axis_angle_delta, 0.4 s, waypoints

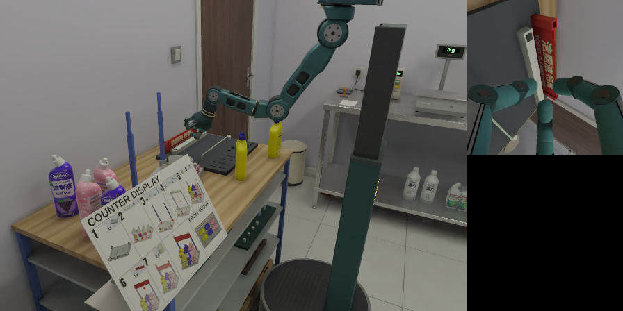R 643 66 167, 73 -33 -59, 37 -53 76, 21, tips 0 -19 152, 16 9 152, -16 9 152. Base. Camera -178 1353 718, 39 -83 -41, -90 -44 2

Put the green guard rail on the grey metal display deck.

position: -1.2 -4.2 -1.0; rotation: 0.57 0.29 -0.77 27.2; gripper: 2.1; thumb: 0.0 0.0 0.0; index: 0.0 0.0 0.0; middle: 0.0 0.0 0.0
base: 0.0 0.0 0.0
